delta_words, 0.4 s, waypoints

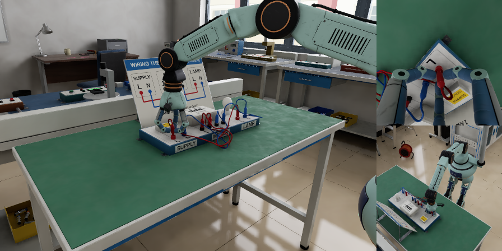R -46 360 897, 0 100 0, -78 0 62, 16, tips 0 -15 133, 14 9 133, -14 8 133. Base. Camera 423, 1 35 94, 100 -2 0

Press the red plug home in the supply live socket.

R right 0 close 7t500506500i497498500m500500500
